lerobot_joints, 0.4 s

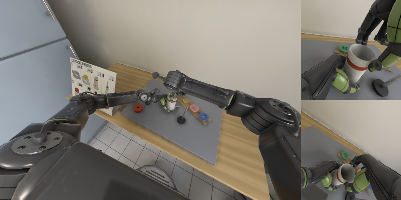R joints 83 3 -90 84 46 -93 95, 527 58 137, 0 0 -100, 97 -26 0, 49, tips 13 14 124, 24 81 125, 6 75 125, -10 41 65, -21 39 59. L joints 50 43 -73 89 83 -22 42, 528 63 37, -13 -77 -62, -99 11 6, 65, tips 16 -6 125, 24 -83 126, 7 -90 126, -10 -43 56, -22 -42 51. Torso joints 461. Base. Camera 95 32 586, 60 25 -76, 39 -92 0
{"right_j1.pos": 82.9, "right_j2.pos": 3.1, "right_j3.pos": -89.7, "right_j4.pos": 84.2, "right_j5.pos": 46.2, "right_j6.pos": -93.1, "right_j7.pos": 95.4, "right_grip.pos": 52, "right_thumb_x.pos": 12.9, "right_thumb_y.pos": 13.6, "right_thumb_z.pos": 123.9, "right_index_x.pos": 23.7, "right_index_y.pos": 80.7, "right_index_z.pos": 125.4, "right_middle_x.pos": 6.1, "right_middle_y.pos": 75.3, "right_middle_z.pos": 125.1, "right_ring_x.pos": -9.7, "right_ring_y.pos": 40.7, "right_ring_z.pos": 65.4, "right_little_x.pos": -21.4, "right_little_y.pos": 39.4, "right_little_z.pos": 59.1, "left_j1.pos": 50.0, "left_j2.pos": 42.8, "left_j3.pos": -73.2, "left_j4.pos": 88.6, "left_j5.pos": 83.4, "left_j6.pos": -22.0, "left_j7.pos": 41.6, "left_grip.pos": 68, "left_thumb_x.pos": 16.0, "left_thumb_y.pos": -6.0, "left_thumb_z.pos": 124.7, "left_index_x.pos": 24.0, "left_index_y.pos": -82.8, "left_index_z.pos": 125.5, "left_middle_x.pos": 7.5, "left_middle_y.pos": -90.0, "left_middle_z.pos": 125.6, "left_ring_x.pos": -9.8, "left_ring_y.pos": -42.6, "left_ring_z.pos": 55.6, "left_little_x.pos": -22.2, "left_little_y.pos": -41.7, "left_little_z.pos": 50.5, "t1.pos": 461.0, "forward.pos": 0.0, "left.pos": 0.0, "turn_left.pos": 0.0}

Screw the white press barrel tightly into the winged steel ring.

{"right_j1.pos": 82.8, "right_j2.pos": -1.6, "right_j3.pos": -89.3, "right_j4.pos": 78.1, "right_j5.pos": 47.2, "right_j6.pos": -100.4, "right_j7.pos": 105.2, "right_grip.pos": 27, "right_thumb_x.pos": 20.0, "right_thumb_y.pos": 48.4, "right_thumb_z.pos": 115.5, "right_index_x.pos": 22.0, "right_index_y.pos": 61.6, "right_index_z.pos": 122.3, "right_middle_x.pos": 6.1, "right_middle_y.pos": 62.0, "right_middle_z.pos": 121.4, "right_ring_x.pos": -9.7, "right_ring_y.pos": 40.7, "right_ring_z.pos": 60.3, "right_little_x.pos": -20.3, "right_little_y.pos": 39.4, "right_little_z.pos": 56.0, "left_j1.pos": 50.1, "left_j2.pos": 42.6, "left_j3.pos": -73.2, "left_j4.pos": 88.3, "left_j5.pos": 83.8, "left_j6.pos": -22.3, "left_j7.pos": 41.5, "left_grip.pos": 53, "left_thumb_x.pos": 17.0, "left_thumb_y.pos": -41.4, "left_thumb_z.pos": 119.7, "left_index_x.pos": 22.7, "left_index_y.pos": -66.5, "left_index_z.pos": 123.4, "left_middle_x.pos": 5.4, "left_middle_y.pos": -71.7, "left_middle_z.pos": 122.4, "left_ring_x.pos": -9.9, "left_ring_y.pos": -42.6, "left_ring_z.pos": 55.6, "left_little_x.pos": -21.7, "left_little_y.pos": -41.8, "left_little_z.pos": 50.9, "t1.pos": 460.7, "forward.pos": 0.0, "left.pos": -0.1, "turn_left.pos": 0.0}
